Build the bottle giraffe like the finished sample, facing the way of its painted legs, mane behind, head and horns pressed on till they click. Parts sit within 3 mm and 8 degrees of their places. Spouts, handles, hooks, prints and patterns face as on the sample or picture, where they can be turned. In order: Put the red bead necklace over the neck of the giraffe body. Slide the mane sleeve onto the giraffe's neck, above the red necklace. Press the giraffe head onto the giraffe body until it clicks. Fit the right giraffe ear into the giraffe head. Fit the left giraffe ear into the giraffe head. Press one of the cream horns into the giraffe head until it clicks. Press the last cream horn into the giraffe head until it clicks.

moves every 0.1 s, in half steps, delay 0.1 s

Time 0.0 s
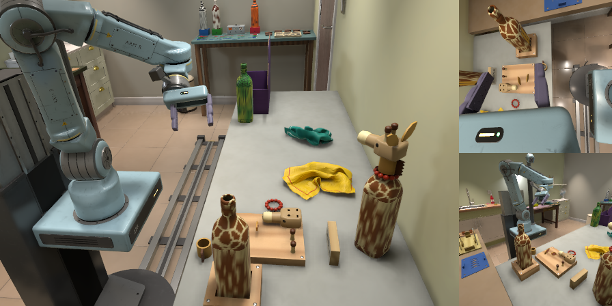C529 R464579423505562422400509500072e398516423

hold
R510512508500494500500
R524528516499486502500
R534540524499482502500e534496524
R537544527499480502500e533492540
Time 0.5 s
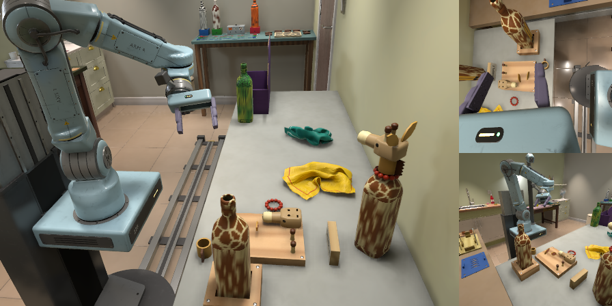C529 R468584425510562422401508494072e401516424

R537544527497480501500e530492550
R537544527500480500500e532496542
R539544528500478500500e546506513
R539544528500478500500e560518484
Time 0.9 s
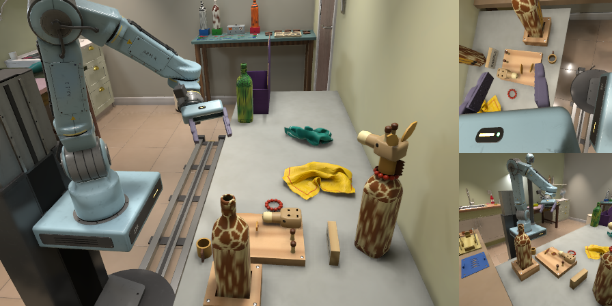C529 R476593431521561424403507478072e408515434

R541548528499478502500
R549558535499474502500
R560570543499468502500
R565578547499464504500e607554482
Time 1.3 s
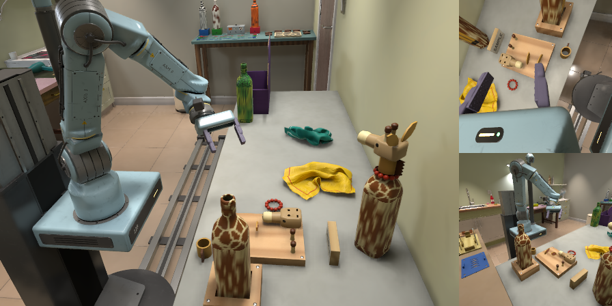C529 R486605438534561428408505461072e424520430

R568578550499464504500e605560488
R567576547499464502500e594560497
R566576549499462502500e585560503
R563574546499464502500e578560507
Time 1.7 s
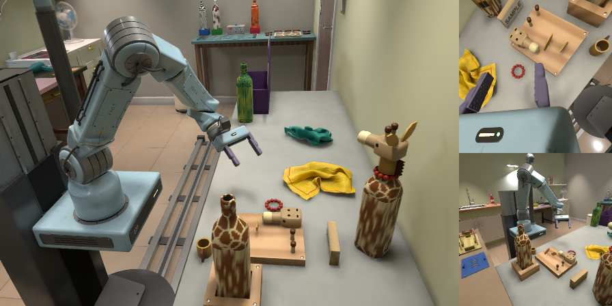C529 R501623449551561439422502437072e446532428

R558568542497468501500e567558507
R546554534497474501500e551548506
R530534523499484502500
R516514509502492501500
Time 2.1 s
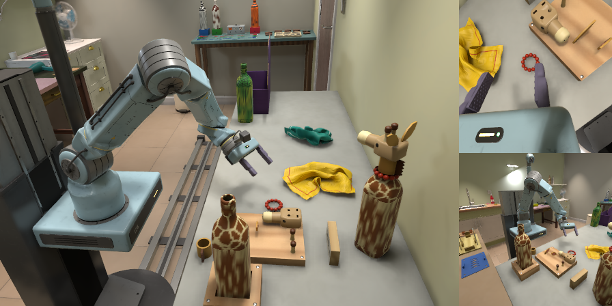C529 R512636457561561450438500422072e461545430

R505504504
hold
hold
R507514492500496500500
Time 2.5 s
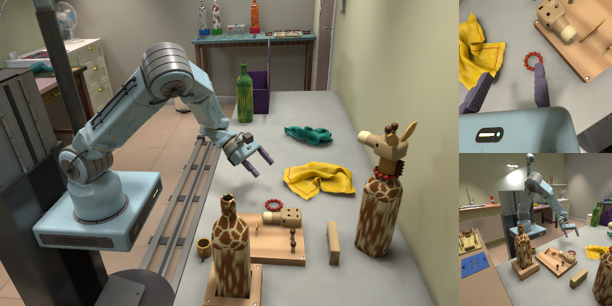C529 R513637458563562452439500420072e463546430

R513530485500490500500
R523552476500482500500
R530566468498476499500e525550456
R533576463498474499500e526560447
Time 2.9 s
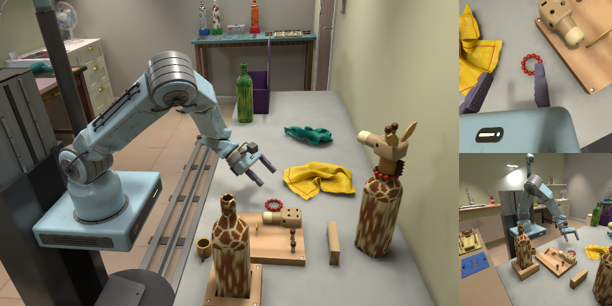C529 R517645455567562459447500415072e465551427

R531576464500474500500e521562450
R520562479500482500500e519546475
R511548493500490500490e518506533
R506532502e515482568
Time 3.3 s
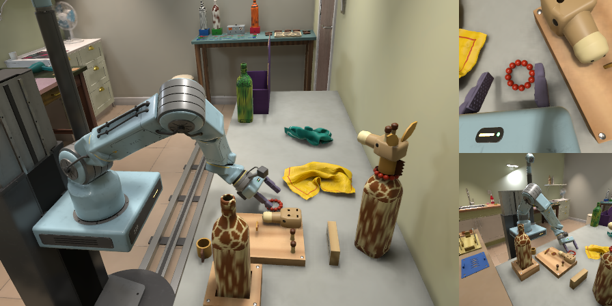C529 R522660449572562469461500408072e470563418

R503516503e511480563
R500506500e506490533
Re501496511
hold
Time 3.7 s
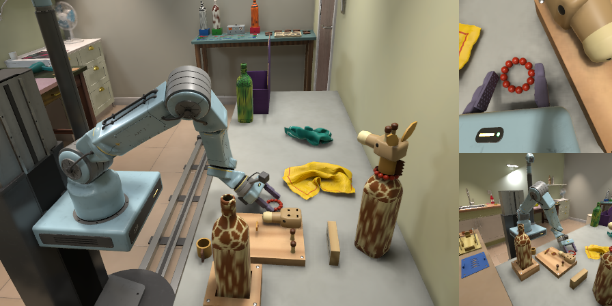C529 R522664449573562470462499407062e473560429

R500500500500500500489
hold
hold
hold
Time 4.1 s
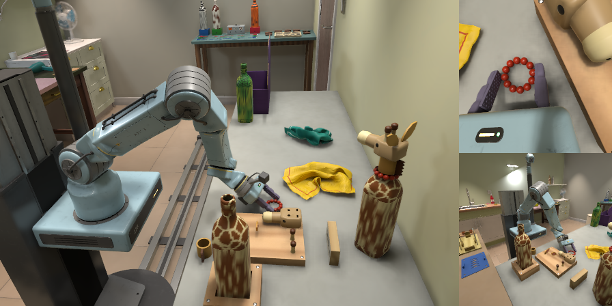C529 R522664449573562470462499407055e473560429

R500500500500500500493
hold
hold
hold
R500488500
